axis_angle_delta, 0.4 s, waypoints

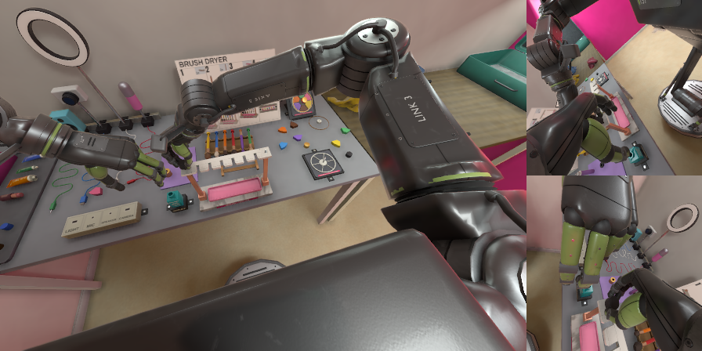R 440 120 234, -8 6 -99, 62 78 0, 18, tips 15 31 124, 23 62 125, 6 64 125, -10 43 56, -22 42 51. L 366 198 282, 1 0 -100, 4 100 0, 70, tips 15 -4 124, 24 -89 125, 7 -90 125, -10 -40 66, -22 -39 59. Base. Head -16 56. Camera 92 -17 625, 53 -15 -83, -27 -96 0

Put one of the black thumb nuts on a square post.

right position: 0.1 0.0 -0.6; rotation: -0.11 0.12 -0.99 0.5; gripper: 0.2; thumb: 0.0 1.3 -0.3; index: 0.0 -0.4 -0.1; middle: 0.0 -0.9 -0.3; ring: 0.0 0.0 0.0; little: 0.1 -0.1 0.0
left position: 0.0 0.0 0.0; gripper: 7.0; thumb: 0.0 0.0 0.0; index: 0.0 -0.1 0.0; middle: 0.0 -0.1 0.0; ring: 0.0 0.0 0.0; little: 0.0 0.0 0.0
base: 0.0 0.0 0.0
